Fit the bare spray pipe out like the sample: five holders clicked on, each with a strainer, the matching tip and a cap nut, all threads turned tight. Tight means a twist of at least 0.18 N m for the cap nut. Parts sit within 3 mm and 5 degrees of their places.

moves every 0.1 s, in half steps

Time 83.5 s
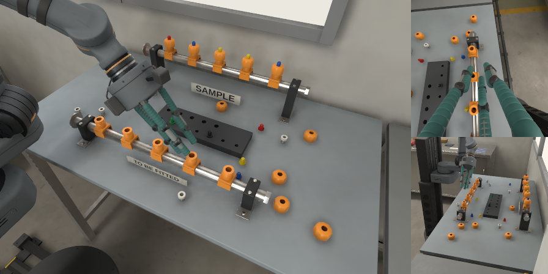C545 R489609354554579472501466406031e396526370

R497508478559570517500
R497508480556574520500
R497506480550578521500
R495508479544582524500
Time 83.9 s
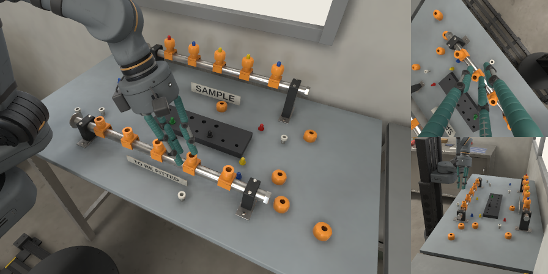C545 R489610349530594484450502413031e409527364

R495522479537580527500
R497544480528576526500
R498560484522564523500
R498568486515548518500
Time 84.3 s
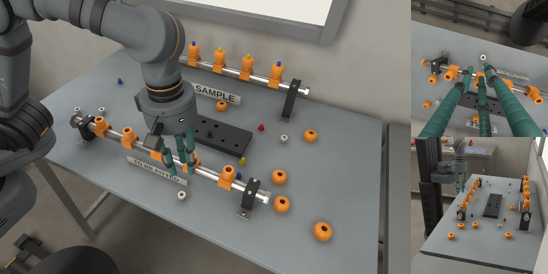C545 R488619345506600497410504456031e427532356

R498566490508530511500
R497556496503516506500
R498538500
R500520500
